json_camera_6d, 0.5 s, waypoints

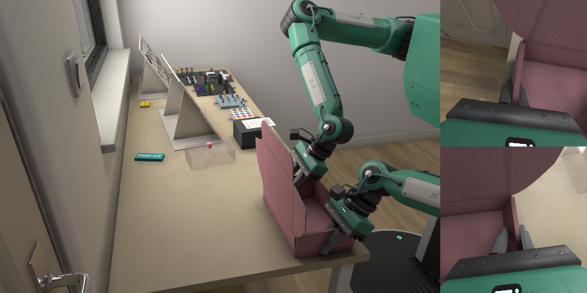R 196 109 983, -52 73 43, -22 -61 76, 27. L 245 237 808, -50 81 31, -21 -46 86, 9. Base. Camera 625, -3 -88 -48
{"right": {"position": [0.196, 0.109, 0.983], "rotation": [-0.823, -0.300, -0.482, -0.225, -0.608, 0.761], "gripper": 0.027}, "left": {"position": [0.245, 0.237, 0.808], "rotation": [-0.837, -0.371, -0.402, -0.210, -0.460, 0.863], "gripper": 0.009}, "base": [0.000, 0.000, 0.000]}

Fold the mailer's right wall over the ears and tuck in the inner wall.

{"right": {"position": [0.196, 0.111, 0.991], "rotation": [-0.813, -0.372, -0.448, -0.222, -0.514, 0.829], "gripper": 0.008}, "left": {"position": [0.245, 0.241, 0.810], "rotation": [-0.829, -0.387, -0.404, -0.213, -0.451, 0.867], "gripper": 0.000}, "base": [0.000, 0.000, 0.000]}
